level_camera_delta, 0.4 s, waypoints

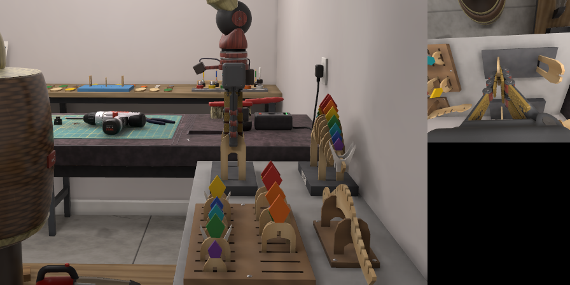R 47 276 1465, 0 100 -1, 2 1 100, 5. Camera 382, 0 19 98, 100 0 0

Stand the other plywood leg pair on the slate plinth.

R500500500501500500515
